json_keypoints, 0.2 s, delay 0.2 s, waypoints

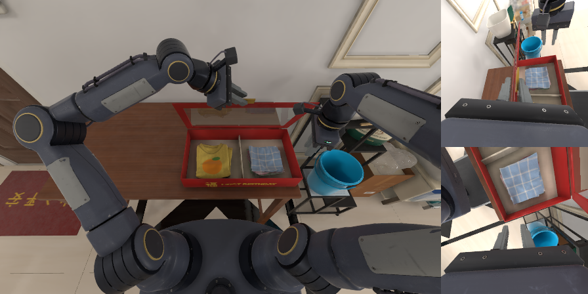R 355 -289 207, 1 0 -100, 97 -26 1, 26. L 452 -66 331, 28 -72 -63, -92 0 -40, 16. Base. Head 0 54. Camera 45 0 649, 58 0 -81, 0 -100 0
{"right": {"points": [354.9, -289.1, 327.3, 333.5, -283.3, 207.1, 377.5, -295.2, 207.4]}, "left": {"points": [418.8, 20.6, 406.9, 435.7, -66.0, 323.5, 468.8, -65.8, 337.9]}, "base": [0.0, 0.0, 0.000], "head": [0.001, 0.948]}

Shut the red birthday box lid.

{"right": {"points": [354.9, -288.8, 327.3, 333.5, -283.2, 207.2, 377.6, -294.6, 207.4]}, "left": {"points": [400.1, 20.4, 398.1, 418.9, -66.1, 315.2, 451.7, -66.0, 330.4]}, "base": [0.1, -0.6, 0.000], "head": [0.003, 0.948]}
